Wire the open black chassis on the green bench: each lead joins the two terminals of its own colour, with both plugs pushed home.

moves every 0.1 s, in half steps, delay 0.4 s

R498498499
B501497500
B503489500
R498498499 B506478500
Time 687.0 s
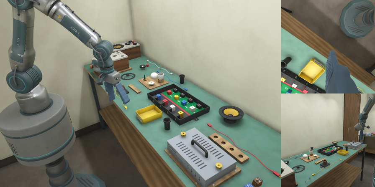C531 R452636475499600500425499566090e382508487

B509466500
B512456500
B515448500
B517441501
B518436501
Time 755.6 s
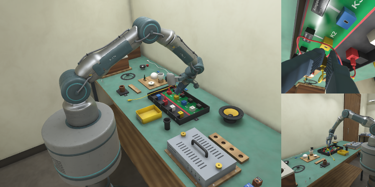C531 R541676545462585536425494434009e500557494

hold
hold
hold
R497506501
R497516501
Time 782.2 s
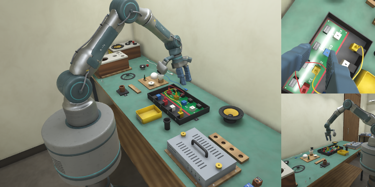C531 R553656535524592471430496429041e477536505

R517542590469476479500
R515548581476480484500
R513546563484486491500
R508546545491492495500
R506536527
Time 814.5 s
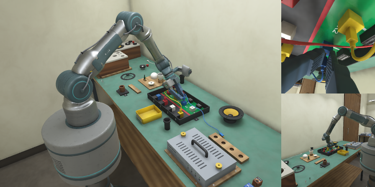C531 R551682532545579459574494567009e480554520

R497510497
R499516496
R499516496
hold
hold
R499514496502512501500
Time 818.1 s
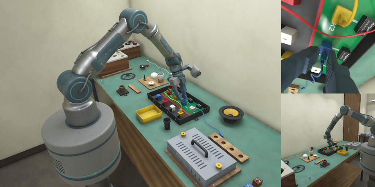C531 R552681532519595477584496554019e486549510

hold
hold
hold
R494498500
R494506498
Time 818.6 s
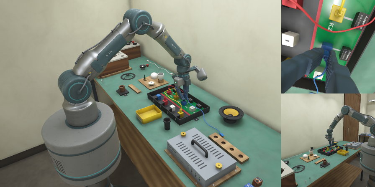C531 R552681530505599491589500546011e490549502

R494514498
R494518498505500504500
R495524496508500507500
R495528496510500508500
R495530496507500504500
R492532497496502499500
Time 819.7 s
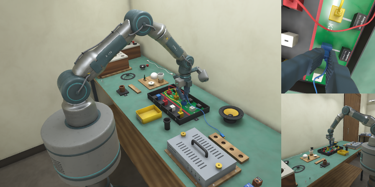C531 R553681530502600497589500546010e492550500

R494538494514502509500
R496540492516502509500
R496540492509502505500
R496538494498502499500
hold
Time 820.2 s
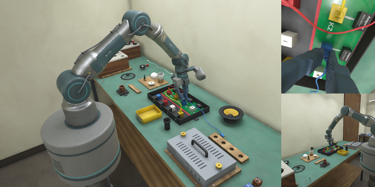C531 R552682531508599485589500546010e490551505

R496538494496500499500
hold
R496538494
hold
R496538494496500499500
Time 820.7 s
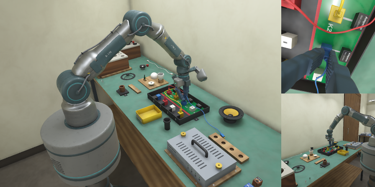C531 R552682531505600492589499546010e491551503

R495542496491500497500
R495544496492500497500
R496544494503500503500
R496540494511500506500
R496528494503500503500
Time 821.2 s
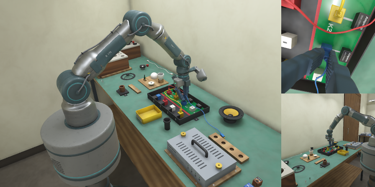C531 R552682531506599491589499546010e491551503

R495514496496500499500
R494502498494500498500
R494496498
R494494498
R494492498
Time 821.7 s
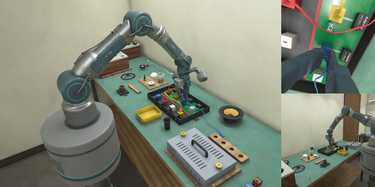C531 R552683531504600492589500546010e492551502

hold
hold
R495504496505500504500
R495516496511500506500
R496522494516500509500
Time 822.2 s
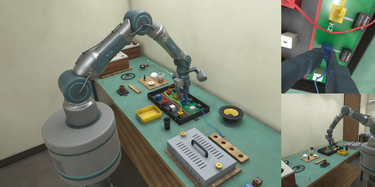C531 R552683531505599491589500546010e491550503

R497530495518500510500
R497532495516500509500
R498534493508500507500
R497536495494500500500
R495536496478500491500
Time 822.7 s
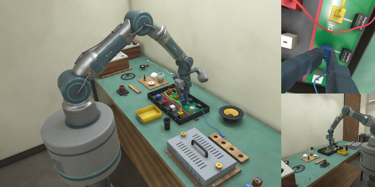C531 R552683530501600500589499546010e492550500

R494534498469500486500
R494534500469500486500
R494534500469500486500
R493534502473500487500
R494536500491500497500
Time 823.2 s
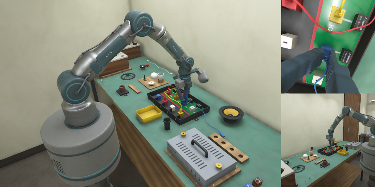C531 R552683531502600496589500546010e493551500

R496538499512500508500
R497540497525502514500
R497540497527502515500
R497540497513500506500
R497536497498500499500
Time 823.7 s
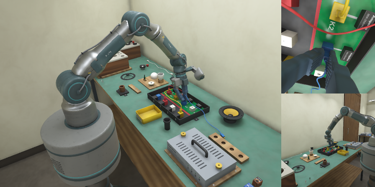C531 R552683530511597480589499546010e489552508

R496528499
R494518498
R496506499
R496494499
R496490499
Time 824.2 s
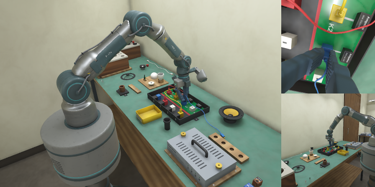C531 R552683531505600492589499546010e492551503

hold
hold
hold
R496502499505500504500
R497514497511500506500
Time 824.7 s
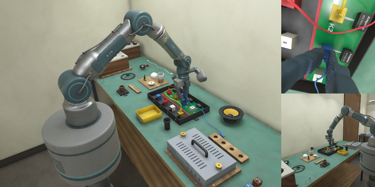C531 R552683530505599491589500546010e491550503

R497522495516500508500
R497528495518500510500
R499532496515500511500
R500536494510500508500
R497536495494500498500
R497536497480500491500
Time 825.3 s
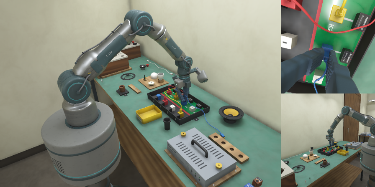C531 R552683530502600498589499546010e492550500

R496534499470500488500
R494534498469500486500
R494534500469500486500
R493534502471500486500
R496538501491500497500
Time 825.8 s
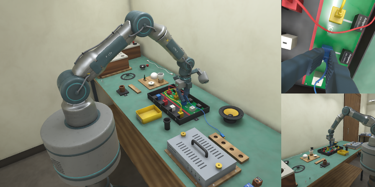C531 R552683531501600499589500546010e493551500

R496540499512500508500
R497544497525502514500
R497544497525502513500
R497544497
R497542497500500500500
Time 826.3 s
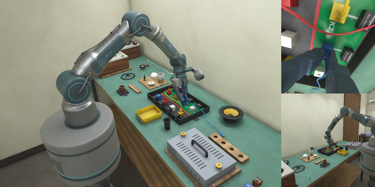C531 R552683530512597478589499546010e490553508

R496532499
R496520499
R496508499
R496496499
R496492499
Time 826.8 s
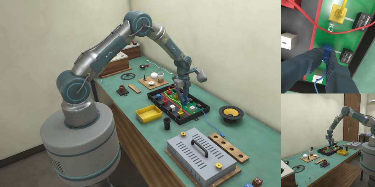C531 R552684530505600492589500546010e492552503

R496490499
hold
hold
R496494499498500499511
R496496499498500499510
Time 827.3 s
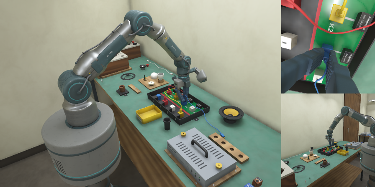C531 R552684530505600491589500546010e491550503

R498490499
R498488499
R497490501500500500495
R494496500
R494498498500500500484
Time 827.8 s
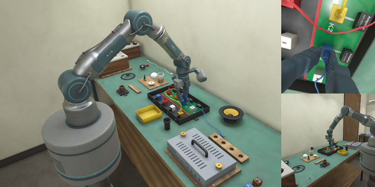C531 R552683530505599491589499546022e491550503

hold
hold
hold
R494500498499500502500
R494506498
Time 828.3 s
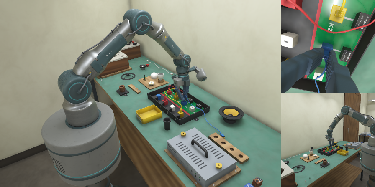C531 R552682531505599491589499546010e490549503

R494514498
R495520496504500506500
R497526497510500508500
R497530495512500508500
R497532495509500505500
R497536497496502499500
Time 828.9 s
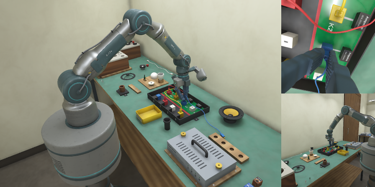C531 R552682531506599491589499546010e491549503

R497538497484502492500
R496538499476500490500
R496538499478500491500
R496540499
R496542499501500503500
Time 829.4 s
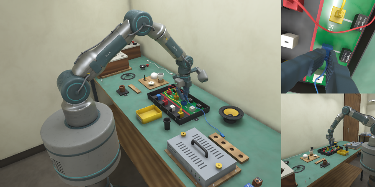C531 R552682531502600497589500546007e492550501

R497544497514500509500
R497546497518500510500
R497544497509500505500
R497544497498500499500
hold
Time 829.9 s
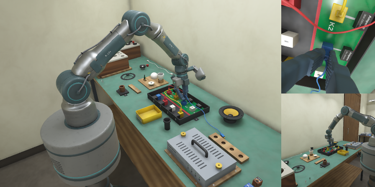C531 R552682530508599485589500546009e490551505

hold
hold
R497544497492500497500
R497546497489500496500
R497546497498500499500
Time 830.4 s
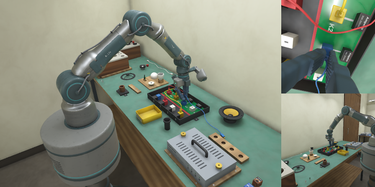C531 R552682531505600492589500546007e491551503

R497544497511500506500
R497534497509500505500
R497520497497502501500
R497508497
R496498499
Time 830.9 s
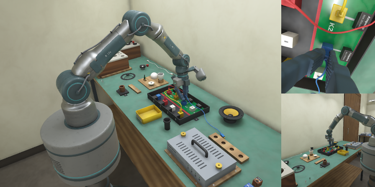C531 R552682530507599488589499546008e491551504

R496496499
R496494499
hold
hold
R496496499500500500512
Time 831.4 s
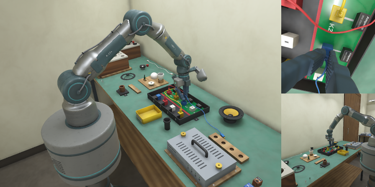C531 R552682530504599491589501546007e491550502

R496494499500500500513
R498478499
R498458499498500499503
R498432499
R501422496500498500500
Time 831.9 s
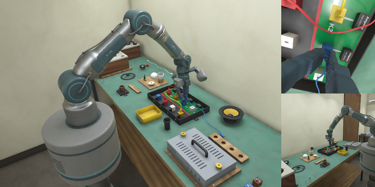C531 R552682531505599491589500545011e491549502

R512436470496490501500
R523460442491480501500
R525482437487464502500
R519492449482452503503
R513496460480446502500
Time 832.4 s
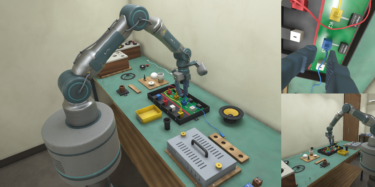C531 R553670530505599491589500546025e487543500

R512496464480444504500
R513496462479444506500
R512498464479446508500
R509500465478446510500
R511500468478446510500
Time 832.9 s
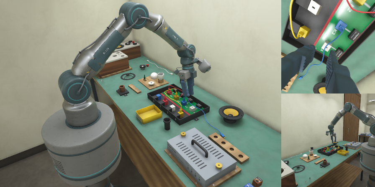C531 R558665517508598481569508572028e487541496

R511498468477448511500
R510498470477448511503
R510498470477448513500
R508498469476448515500
R508498469475450517500
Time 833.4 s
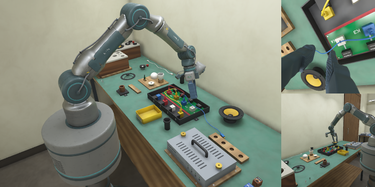C531 R562665508513594469525528593028e489542496

R509500472475450517500
R509500472473450517500
R509500472473452518500
R509500472472452520500
R510500470474452521503
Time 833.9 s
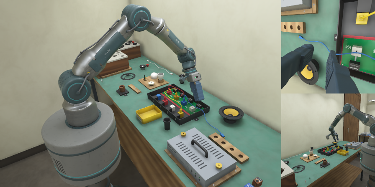C531 R565665500519588457477546586031e490544496

R508500469474454521500
R509500472472454522500
R509500472471454524500
R509502472471456524500
R510500470471458524500
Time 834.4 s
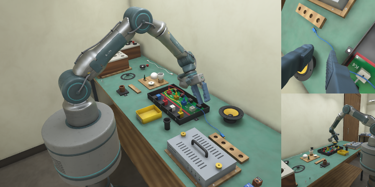C531 R569666493525581447436555553031e491546497

R510502470470458526500
R510502470470458528500
R510504470468458527503
R511504468468460527500
R511504468467460529500
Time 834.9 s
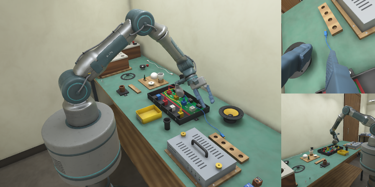C531 R572667486532573439412546509034e493549497

R511506468467462529500
R511508468467462529500
R511510466469466530500
R511510466472470529500
R513516462479480520500
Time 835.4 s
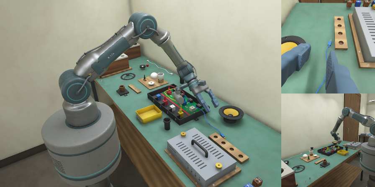C531 R576669477538564433408518465037e496553496

R513522462485490512500
R511524466492498506500
R508518477
R502510488
hold
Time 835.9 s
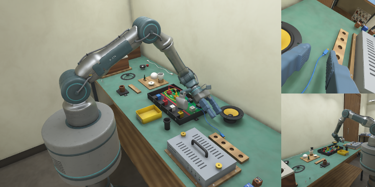C531 R579672469543556429422484440037e500558494

hold
hold
hold
R504510489500506500490
R511524478498512499483
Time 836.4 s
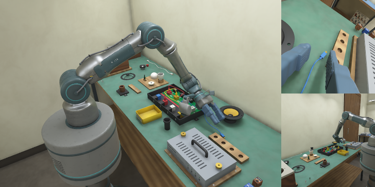C531 R582677463542555428423480440037e503563491

R514534475498512499500
R511532480499510497500
R504528489
R499524496
R498520499
R498518499
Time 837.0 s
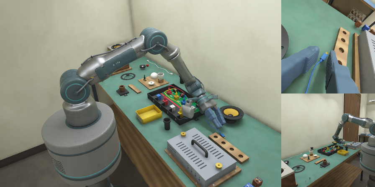C531 R584683460537554425419479445020e506569490

R498510499
hold
R503498503500488500500
R511498506500476500500
R513496506500470500500
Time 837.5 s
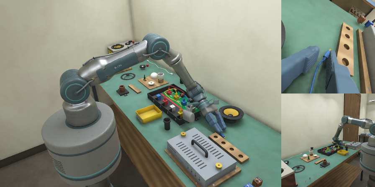C531 R585689459536554424418480447020e509576490

R513496506500468500500
R512498508500470500500
R510498508500474500500
hold
R502496501500494500503
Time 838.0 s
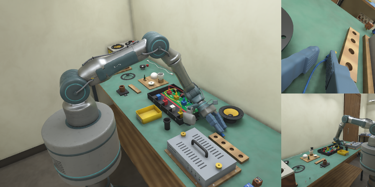C531 R587689460548553431427480434020e508574489

R497488495
R494478494501500498508
R491468489501508498500
R491464489501516498500
R494474494500514500500
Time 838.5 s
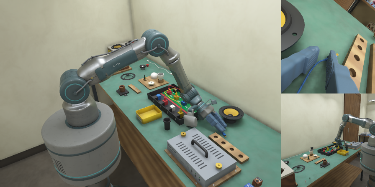C531 R589689461557554438438479425021e508571488

hold
hold
hold
hold
hold
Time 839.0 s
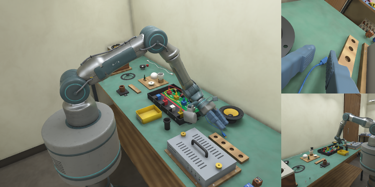C531 R588683459552553434432480430028e506567487

hold
R496496501
hold
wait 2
R496498494501508498500
R494500487501516498497
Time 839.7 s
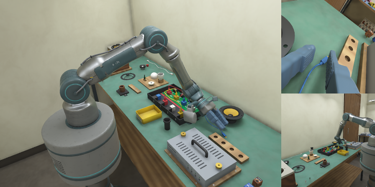C531 R588683459552553434432480430028e506567487

R494504481499522497497
R495506477499526497497
R496516482498522499500
R498522487500512500500
R497524491
R498518493501502498500
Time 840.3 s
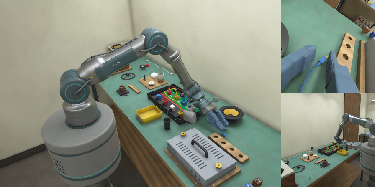C531 R587684457546553429425480437025e507569488

R497510497
hold
hold
R497498497
R497494497
